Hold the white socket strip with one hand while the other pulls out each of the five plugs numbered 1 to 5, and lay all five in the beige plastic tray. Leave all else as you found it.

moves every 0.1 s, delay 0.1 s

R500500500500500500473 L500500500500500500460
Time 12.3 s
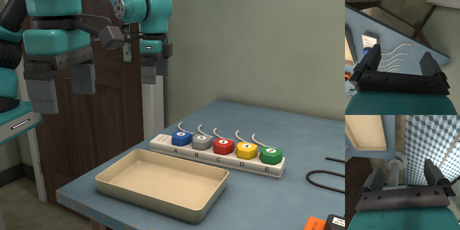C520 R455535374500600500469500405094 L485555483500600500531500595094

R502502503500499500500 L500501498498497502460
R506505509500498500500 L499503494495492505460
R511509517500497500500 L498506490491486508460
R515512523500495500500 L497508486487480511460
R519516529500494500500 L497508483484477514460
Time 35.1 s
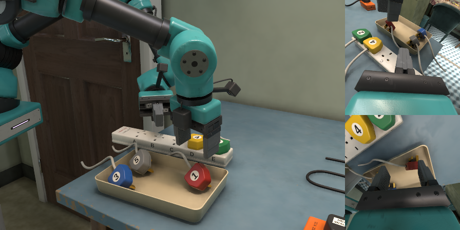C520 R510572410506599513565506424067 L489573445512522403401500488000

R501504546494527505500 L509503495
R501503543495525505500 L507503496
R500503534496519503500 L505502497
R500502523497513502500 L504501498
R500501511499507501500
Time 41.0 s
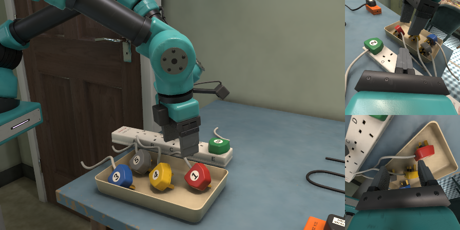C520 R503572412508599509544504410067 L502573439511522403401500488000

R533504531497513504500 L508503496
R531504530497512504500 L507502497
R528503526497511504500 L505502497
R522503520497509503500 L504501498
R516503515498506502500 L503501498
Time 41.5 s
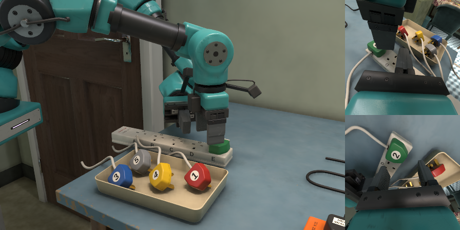C520 R520574427501600502521501402067 L506575437511522403401500488000

R508501508499503501500
R503501503
hold
hold
R499508499 L505504498
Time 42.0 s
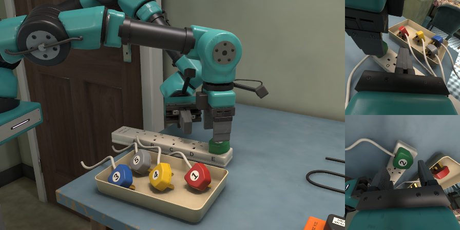C520 R523574430500600500517500401067 L506575436511522403401500488000

R499516499 L508510495
R500521499 L506515496
R500519500 L502516498
R500514500 L502512500
R500508500 L500508500
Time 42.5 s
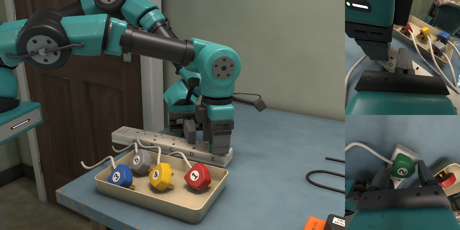C520 R523583430499600500517500401067 L509581435511522403401500488000

R500505500 L500506500
R500505500500500500477 L499509500
L499513500
L499517500
L498518500
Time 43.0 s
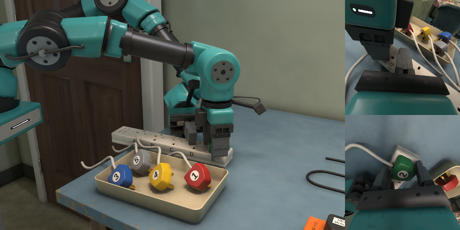C520 R523584430500600500517500401056 L509581435512520403401501488000

hold
hold
L498518500
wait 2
R500499500
R500493500
R500487500
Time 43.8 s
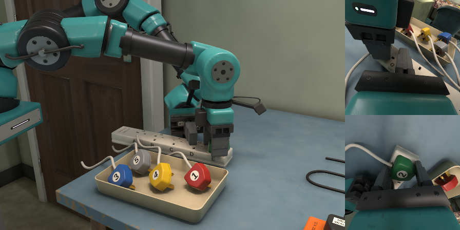C520 R523584430500600500517500401055 L509581435512518402401501488000

R500480500
R500473500
R500468499 L497517500
R498472494501496498500 L497511500
R494486486502491498500 L498502500
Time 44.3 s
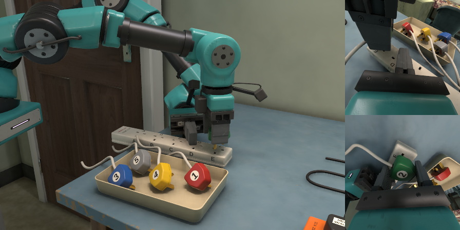C520 R523575430500600500518500402055 L509581435512519402401501488000

R488492475503487498500 L499487500
R484496466503484498500 L497471501
R483497462503484497500 L485473505504504499500
R481499459503483497500 L471484512507509499500
R481499459504483497500 L462494516508511499500
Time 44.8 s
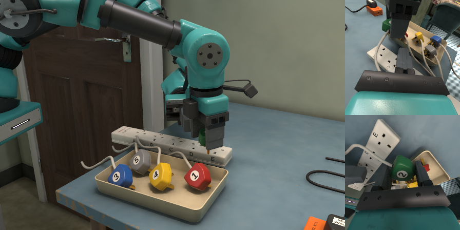C520 R515572413504600506544504410055 L504572437508525403400501492000

R482499461504483497500 L459500516507512499500
R482499461503484497500 L458502516507512499500
R481500460503484498500 L457503517508512499500
R482502462503483497500 L456503518508513499500
R484506466503484497500 L456503518508513499500
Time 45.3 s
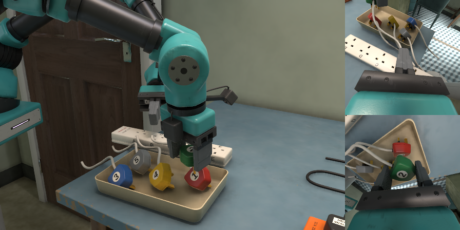C520 R505572391506599515570506429055 L482572446488538408401503514000

R489514477503486498500 L457502519508513498500
R494523489503488499500 L457503519508513498500
R499524497502491499500 L457503518508513499500
R501519498501494498500 L457503517508512499500
R502515497500496499500 L462505517508511499500
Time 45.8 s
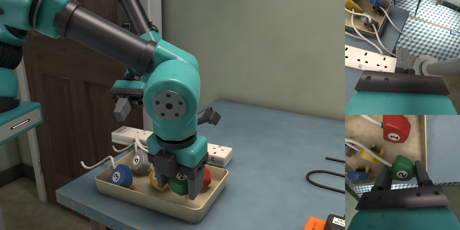C520 R501581383506598521585506447055 L459573456469551420407502537000

R502511496500499500510 L468508514506510499500
R502506497500500500508 L481512508504506500500
L492513503
L499509501
hold
